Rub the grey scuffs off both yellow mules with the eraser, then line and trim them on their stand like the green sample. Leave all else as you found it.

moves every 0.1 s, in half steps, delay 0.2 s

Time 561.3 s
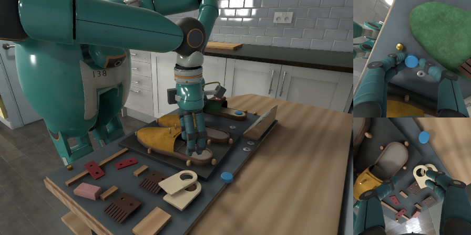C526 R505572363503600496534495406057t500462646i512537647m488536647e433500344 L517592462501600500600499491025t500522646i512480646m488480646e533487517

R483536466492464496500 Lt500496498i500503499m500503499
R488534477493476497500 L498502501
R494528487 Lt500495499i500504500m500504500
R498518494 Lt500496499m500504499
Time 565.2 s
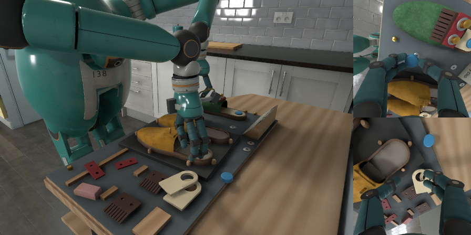C526 R507577366506600493541491409047t500467645i512532646m488532646e435503346 L520576457501600500593499463022t500520645i512482646m488482646e531479520

R475518451497480507500t500495500
R475542451497480507500
R483544466498488504500
R494530485498494501500
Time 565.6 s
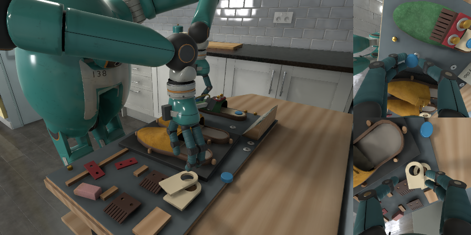C526 R502581357503600492553492415057t500462645i512536646m488536646e431505343 L520576457501600500593499463022t500520645i512482646m488482646e531479520

R498516497
hold
hold
R500512500
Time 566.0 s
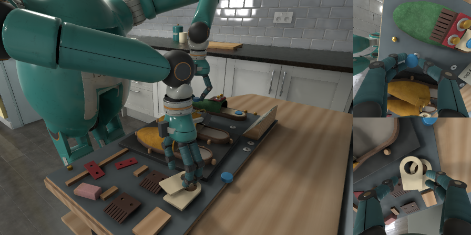C526 R501585355502600491555492417057t500462645i512536646m488536646e430507343 L520576457501600500593499463022t500520645i512482646m488482646e531479520

R500522500
R498522501
R500516500
hold
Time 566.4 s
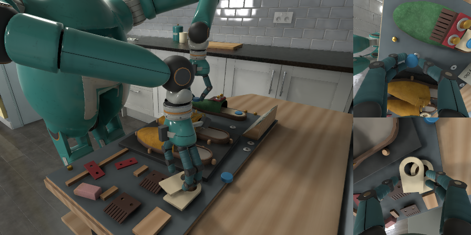C526 R501588355502600491555492417057t500462645i512536646m488536646e430509343 L520576457501600500593499463022t500520645i512482646m488482646e531479519

hold
hold
R500502500499500498500m500501500
R500504500498500497500
R500504500
